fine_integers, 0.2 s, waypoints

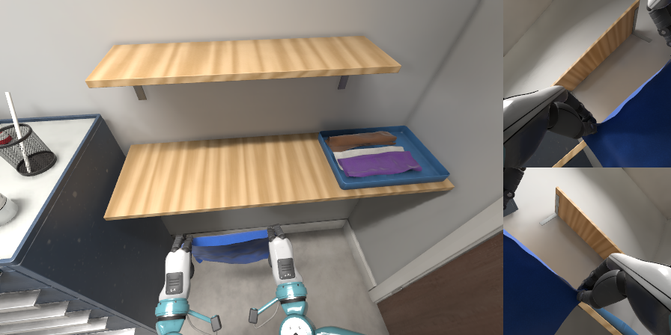R 408 -94 12, 87 -1 -50, 50 -1 87, 0, tips 15 39 125, 21 49 125, 7 46 125. L 406 120 12, 87 -1 -50, -50 1 -87, 0, tips 14 -40 125, 20 -50 126, 5 -47 126. Base. Camera 140 -9 562, 67 -8 -74, -12 -99 0
40845,-9399,1222,15921,15729,9087,0,1463,3905,12452,2052,4887,12515,651,4632,12519,40622,12028,1250,-15738,15979,-9242,0,1396,-3995,12509,2028,-5049,12552,469,-4729,12563,0,0,0

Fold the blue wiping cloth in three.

40841,-9413,1220,15921,15731,9084,0,1790,6410,11412,1922,3199,11723,501,3845,12027,40621,12042,1249,-15703,15934,-9278,0,1747,-6643,11371,1942,-3384,11776,497,-3872,12090,-6,-22,-2
